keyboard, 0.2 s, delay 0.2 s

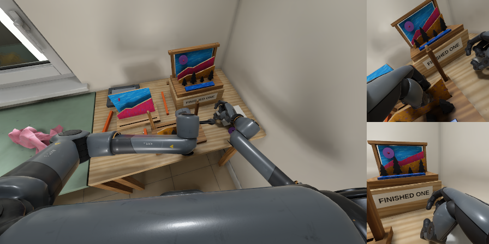R 172 590 443, -60 72 35, 30 -20 93, 11, tips 18 27 108, 26 65 109, 6 44 75, -13 41 66. L 20 555 347, 10 99 9, 28 6 -96, 0, tips 16 -39 124, 24 -56 125, 6 -55 125, -14 -43 56. Base. Head -4 57. Camera 638, 0 84 54, 100 0 0

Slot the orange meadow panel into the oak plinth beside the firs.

L> d2 s1 i1 x1
